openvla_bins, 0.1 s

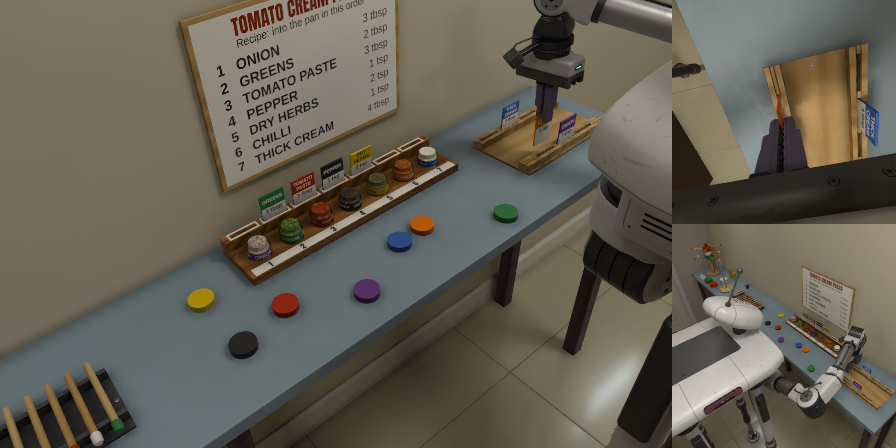R 398 -210 1084, 12 79 60, -61 -42 68, 3. Base. Camera 1379, -8 -77 -63

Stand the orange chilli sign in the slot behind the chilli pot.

111 128 126 131 126 130 13 128 128 128
